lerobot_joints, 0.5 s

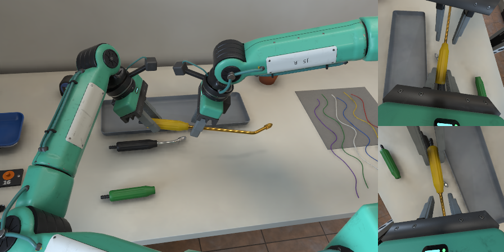R joints 102 -8 -111 75 -73 57 1, 567 220 92, 6 25 -97, 97 -23 0, 36. L joints 48 50 -35 88 98 -99 -73, 592 319 87, -14 -57 -81, -97 23 1, 24. Torso joints 617. Camera 17 376 704, 66 -17 -73, -17 -98 7
{"right_j1.pos": 102.1, "right_j2.pos": -7.9, "right_j3.pos": -110.7, "right_j4.pos": 75.0, "right_j5.pos": -72.6, "right_j6.pos": 57.1, "right_j7.pos": 1.3, "right_grip.pos": 32, "left_j1.pos": 47.8, "left_j2.pos": 50.0, "left_j3.pos": -35.5, "left_j4.pos": 88.4, "left_j5.pos": 98.3, "left_j6.pos": -99.4, "left_j7.pos": -73.2, "left_grip.pos": 22, "t1.pos": 617.0}

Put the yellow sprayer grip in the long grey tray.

{"right_j1.pos": 107.7, "right_j2.pos": -2.6, "right_j3.pos": -107.6, "right_j4.pos": 82.0, "right_j5.pos": -70.2, "right_j6.pos": 60.9, "right_j7.pos": 2.6, "right_grip.pos": 32, "left_j1.pos": 48.6, "left_j2.pos": 49.5, "left_j3.pos": -35.4, "left_j4.pos": 86.2, "left_j5.pos": 97.8, "left_j6.pos": -99.3, "left_j7.pos": -73.2, "left_grip.pos": 0, "t1.pos": 617.0}
